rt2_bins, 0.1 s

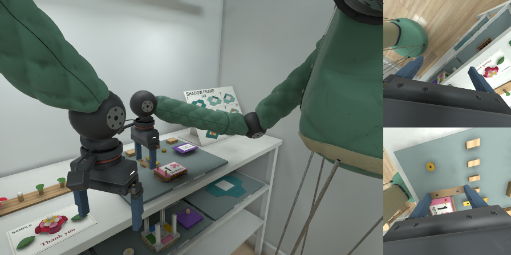R 643 93 80, 1 0 -100, 99 -17 1, 80. L 432 374 136, 0 0 -100, 93 36 0, 110. Base. Camera 93 570 442, 56 -77 -31, -80 -60 3

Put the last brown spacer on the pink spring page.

0 118 121 127 128 128 128 84 128 128 128 128 128 128 0 128 128 128
